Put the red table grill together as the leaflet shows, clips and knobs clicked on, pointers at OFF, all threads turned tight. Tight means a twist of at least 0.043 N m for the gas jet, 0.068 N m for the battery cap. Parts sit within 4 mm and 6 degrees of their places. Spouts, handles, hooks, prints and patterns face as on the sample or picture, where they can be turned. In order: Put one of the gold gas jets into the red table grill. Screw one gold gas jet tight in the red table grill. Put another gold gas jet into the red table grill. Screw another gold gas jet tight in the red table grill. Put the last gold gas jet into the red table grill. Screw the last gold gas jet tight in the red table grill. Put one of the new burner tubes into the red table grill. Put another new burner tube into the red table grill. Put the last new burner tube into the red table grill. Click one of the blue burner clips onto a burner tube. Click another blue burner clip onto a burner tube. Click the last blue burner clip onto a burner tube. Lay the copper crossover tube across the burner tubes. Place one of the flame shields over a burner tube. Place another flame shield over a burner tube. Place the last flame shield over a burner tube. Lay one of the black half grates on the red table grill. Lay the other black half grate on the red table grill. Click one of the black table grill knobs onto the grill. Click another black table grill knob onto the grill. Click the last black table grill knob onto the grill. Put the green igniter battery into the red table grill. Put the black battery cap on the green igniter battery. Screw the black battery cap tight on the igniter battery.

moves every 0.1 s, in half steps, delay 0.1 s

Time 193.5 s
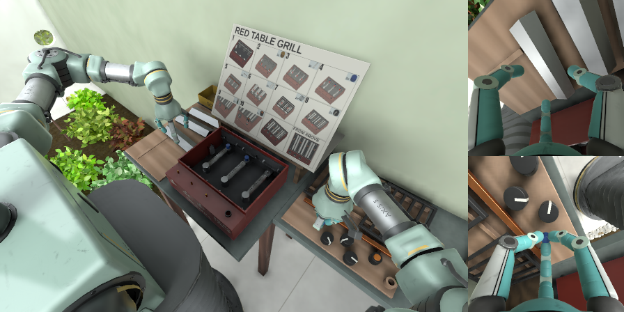C550 R552657321500600500403500526010t500487646i511506646m489506646e559588252 L433653415500600500572500569080t500548647i542476647m458476646e365578405

R474434528505500496500
R455432549506498494500
R436434573508498491500
R421436590511498490500
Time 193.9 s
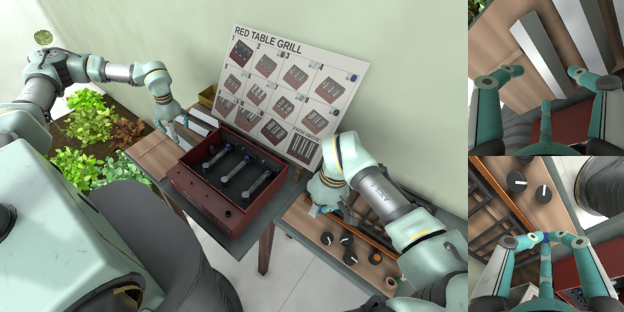C550 R546645329503600503403502525010t500487646i511506646m489506646e558582259 L434653414500600500572500569080t500548647i542476647m458476646e365578405

R412446602513498489500
R406456604513498489500
R406470604513498487500
R412484600513498487500
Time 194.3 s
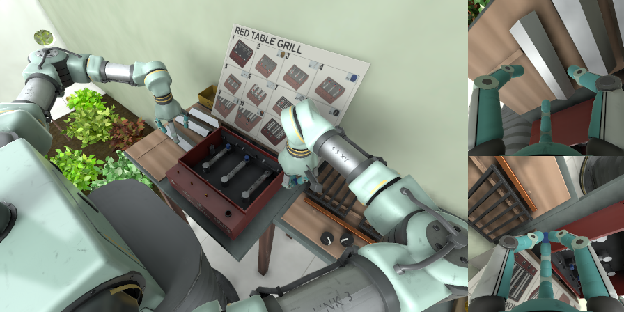C550 R530637348510599511403507524010t500487646i511506646m489506646e553579278 L433653415500600500572500569080t500548647i542476647m458476646e366578405

R422502588511498490500
R435514571510498492500
R457524546507498496500
R475530525505498496500
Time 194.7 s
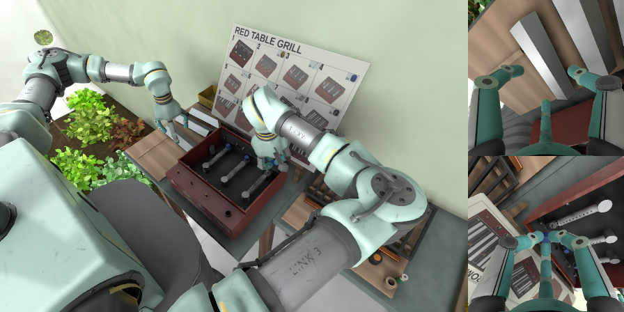C550 R518639362516597516403512523010t500487646i511506646m489506646e545580292 L433654415500600500572500569080t500548647i542476647m458476646e366577405

R491534510i493495496
R498536501
R499536498
R499534498
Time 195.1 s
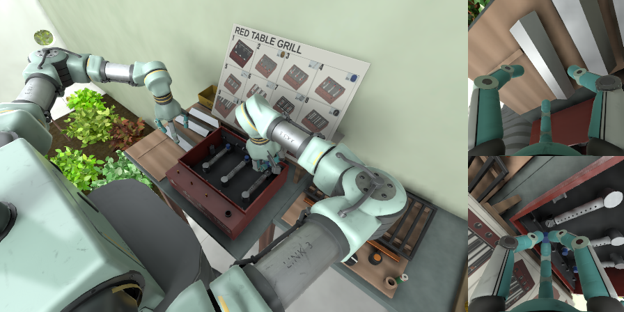C550 R517646364516597517403512523010t500487646i511506646m489506646e544585294 L433653415500600500572500569080t500548647i542476647m458476646e366577405

R499528496
R499522496
hold
R501504496
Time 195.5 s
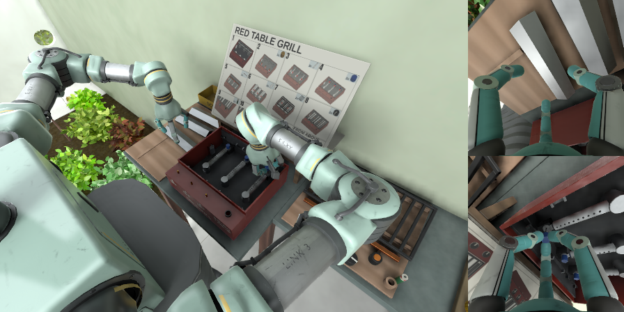C550 R516650364516597517403512523010t500487646i511506646m489506646e544588294 L433653415500600500572500569080t500548647i542476647m458476646e365577405

hold
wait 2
Rm507495496
hold
hold
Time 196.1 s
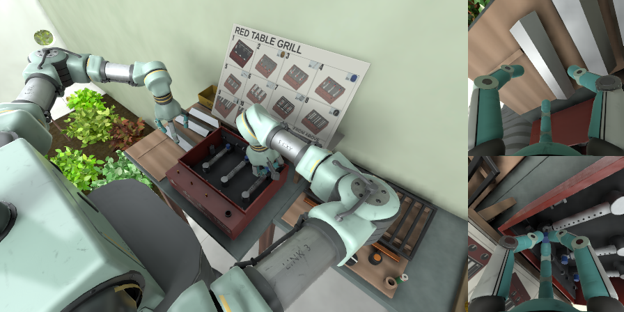C550 R516651364516597518403512523010t500487646i511506646m489506646e544588294 L433653415500600500572500569080t500548647i542476647m458476646e366577405

R501500496
R501504496
R501508496
R499508498
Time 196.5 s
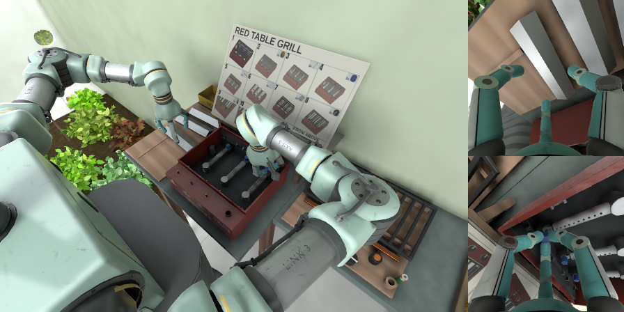C550 R516651364516597518403512523010t500486646i511506646m489506646e544589294 L433653415500600500572500569080t500548647i542476647m458476646e366577405

R500506500
R498504501
R499502498
R499502496
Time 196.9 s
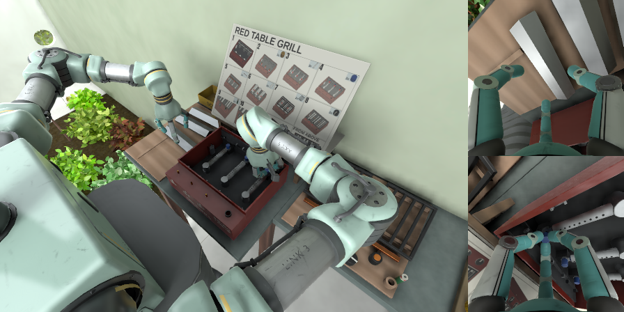C550 R516653364516597517403512523010t500486646i511506646m489506646e543590294 L433653415500600500572500569080t500548647i542476647m458476646e366577405

R501502496
hold
hold
hold
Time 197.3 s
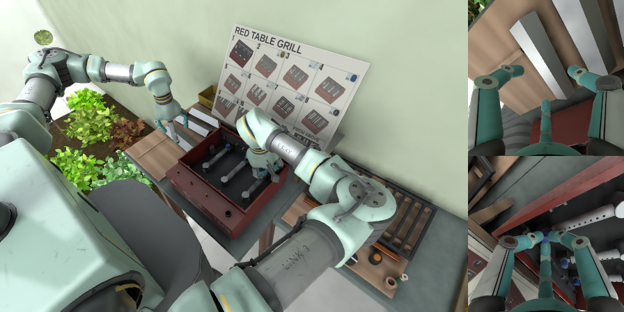C550 R516654364516597518403512523010t500486646i511506646m489505646e543590294 L433653415500600500572500569080t500548647i542476647m458476646e366577405

Rt500505498i494497497m506497497
R499496496t500502499i498499499m502499499
R499494496t500499500i501500500m499500500
R499492496t500498500i502501500m498501500
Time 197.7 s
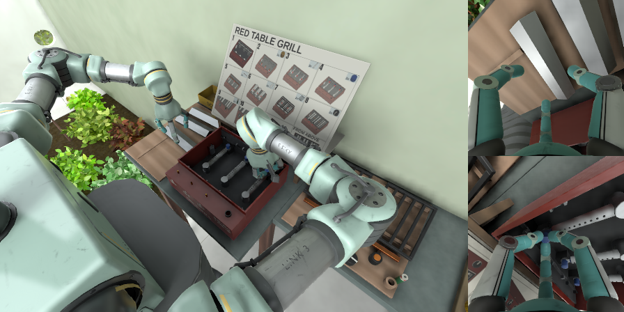C550 R516653364516597518403512523012t500486646i512506646m488506647e543590294 L433653415500600500572500569080t500548647i542476647m458476646e366577405

R499486496t500497500i503501500m497501500
R499482498t500504499i494497498m506498498
R504478501494500506500t500514493i482490489m519490489
R508480504487500513500t500523487i472485479m529485479
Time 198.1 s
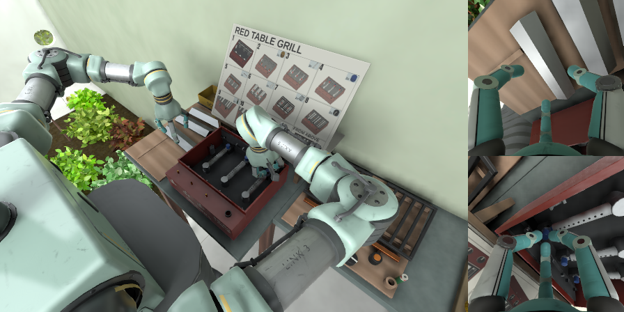C550 R516651364516597517403512523001t500490644i507503644m493504644e543589294 L433653415500600500572500569080t500548647i542476647m458476646e366577405

R508486504t500500502i500501503m500501503
R505494502494500506500i502502504m498502504
Rt500499503i501502503m500501503
Rt500503501i497499501m503498501
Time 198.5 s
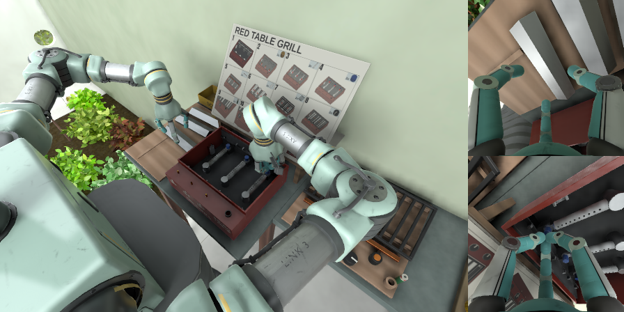C550 R517650365511599511403508523002t500490646i508504646m493504647e543587295 L433654415500600500572500569080t500548647i542476647m458476646e366577405

Rt500504500i496498500m504498500
Rt500505500
Rt500505498i494497497m507496496
Ri493497496
R499502496t500505497i493496496m507496496
R499508496
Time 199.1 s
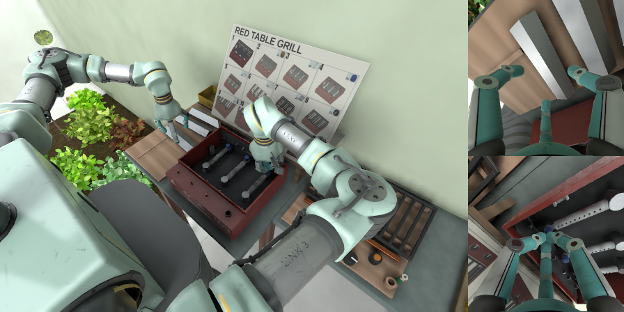C550 R517650365511599511403508523000t500492647i506503647m494503648e543587295 L433653415500600500572500569080t500548647i542476647m458476646e366577405

R499512496
R501512497
R501510497
R501514497t500505498
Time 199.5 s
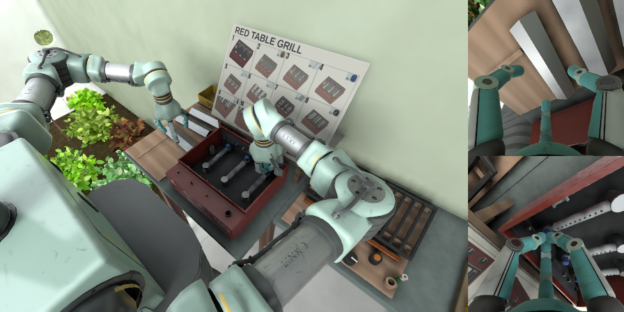C550 R517652365511599511403508522000t500492647i506503647m494503648e543589295 L433653415500600500572500569080t500548647i542476647m458476646e366577405

R501518497i495497497
R504522499t500505498
R504524499i495498498
R506526498
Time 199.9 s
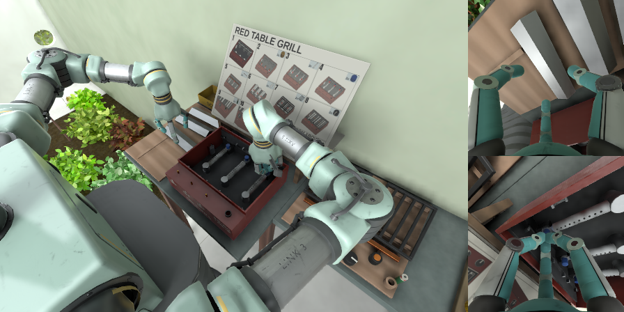C550 R517652365511599512403508522000t500492647i506502645m494503648e542589295 L433653414500600500572500569080t500548647i542476647m458476646e366578405

R506532500t500509495i490496496m512494493
R506536500t500510495i489495495m513493492
R506540500t500511494i488495494m514493491
R506544498t500511494i487494494m515492491
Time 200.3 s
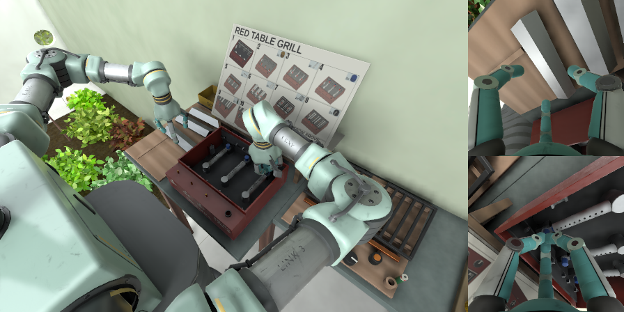C550 R517653365511599512403508523000t500492647i505502644m494503647e542590295 L433653414500600500572500569080t500548647i542476647m458476646e366578405

R506548498t500512494i487493494m516491491
R504500499498500501500t500513494i486493493m517491490
Rt500514493i485492492m518490489
Rt500515492i484492491m519489487
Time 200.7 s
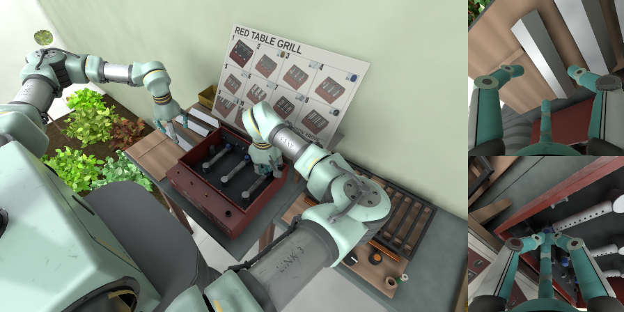C550 R517652365511599512403508523000t500492647i505502645m494503647e542589296 L433653414500600500572500569080t500548647i542476647m458476646e366578405

Ri482491489m520489486
Rt500516491i481490488m521488485
Rt500517490i480490487m522488484
Rt500518489i480489486m523487483 Lt500502500i501499500m498499500
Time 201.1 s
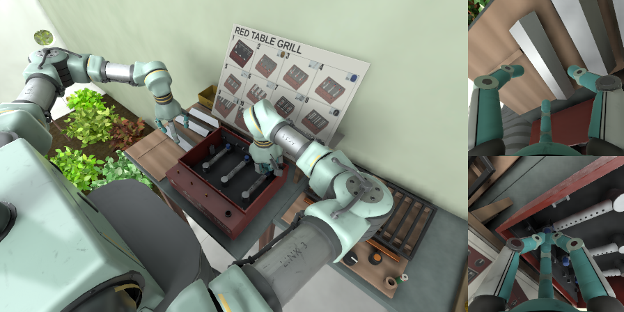C550 R517652365511599512403508522000t500493647i505502645m494503647e542589295 L433653415500600500572500569080t500548647i542476647m458476646e366578405

Ri479489485m524487482 Lt500510502i508495502m491495502
Rt500519488i478488484m525486481 Lt500520502i519489502m481489502
Rt500520488i477488484m526486480 Lt500528500i525486500m476486500
Rt500521487i476487482m526486479 Li521488498m480488498
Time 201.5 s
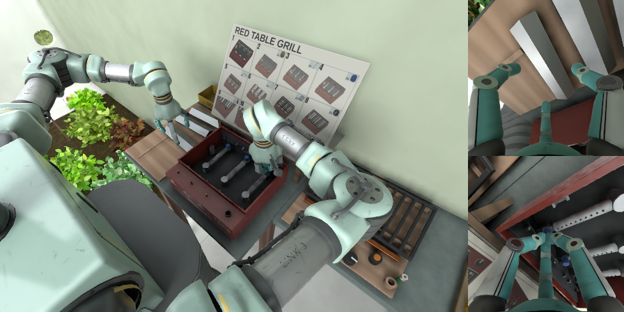C550 R517652365511599512403508522000t500493647i505502645m494502647e542589295 L433653415500600500572500569121t500568649i559466649m441466649e366577405

Rm527485478 Lt500513498
Rt500522486i475487481m528485477 Lt500507498
Rt500522485i474487479m528484475 Lt500504499
Rt500522484i474487478 Lt500501500
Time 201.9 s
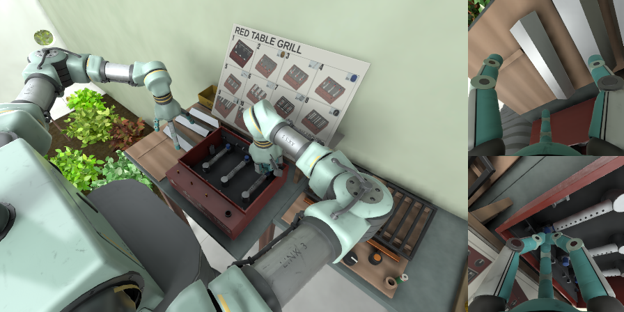C550 R517652365511599512403508522000t500493647i504502645m494502647e542589295 L433653415500600500572500569142t500582646i571459647m429459647e366578405

Rt500519487i477489482m525485479
R502492495t500512491i484493489m517489486 Lt500489500i493504500m507504500
R502476495t500506496i493498496m509494493 Lt500488500i489506500m510506500
R502456495t500501498i498501499m503497497 Lt500490499m510506499
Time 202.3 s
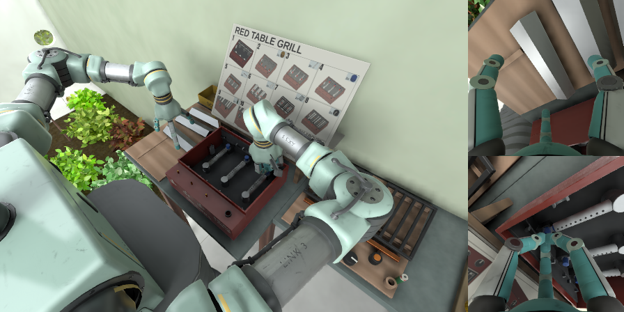C550 R517652365511599512403508522000t500492646i505502645m494502647e543588295 L433654415500600500572500569132t500573647i564463648m436463647e366578405

R501440496i499501499 Lt500493499i492505499m509506499
R502436493t500501499i500501500m502498498 L501496496t500494500i491505499m510506500
R507442489498496501500t500495500i506505501m495502499 Lt500495500i491505499m511506500
R520454478496488499500t500488500i512509501m487507500 L502498495t500494500i490506500m511506500
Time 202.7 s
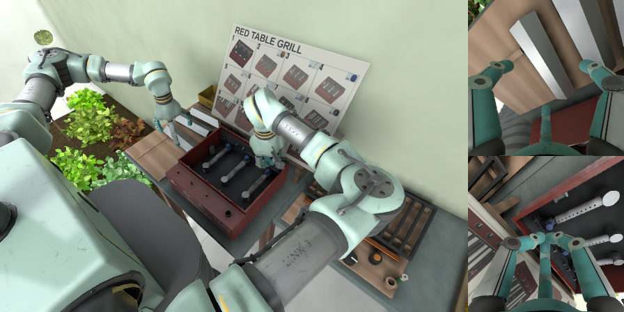C550 R518640364510599511403508521005t500488646i509505645m491503646e544582295 L433653415500600500572500569105t500564647i552470646m450471646e366577405

R541468460493478498500t500487500i513508501m486508500 L502498495t500493500i489506500m510506500
R566482439490464497500t500492501m490506501 Lt500492500i495503500m505503500
R589494419488452496500i504502501m496503501 Lt500492500i495503500m504502500
R601504406485444494500m500502500 Lt500491500m502501500
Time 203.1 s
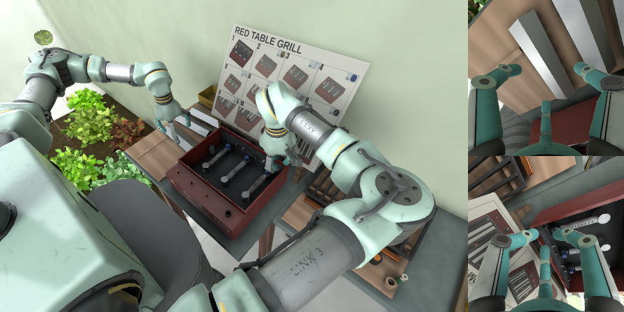C550 R528638356510599508401510502029t500477647i519512646m480509647e549576285 L434654414500600500572500569089t500555647i545474646m457475646e366578405

R607512400484442495500t500501500m501501500 L501496496t500502500m503502500
R609518397482440498500i499499500 Lt500499500i492504499m508505499
R609524397482438498500m501500500 Li499500500m501501500
R609526399483438499500t500501500 Lt500494500i496502500m503502500
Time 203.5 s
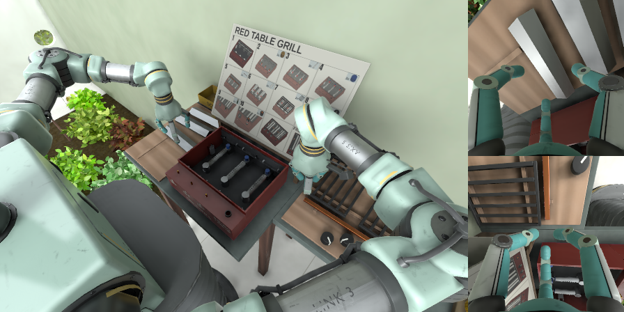C550 R548641338511599502407511465028t500478647i519511647m480510647e556573268 L434653414500600500572500569078t500553647i539477646m462478646e366578405

R607528400483440499500 Li503499501m496498501
R599528407484444501500t500501500m501500500
R585528420485452501500 Lm497498500
R564522440490464501500 Li501499500
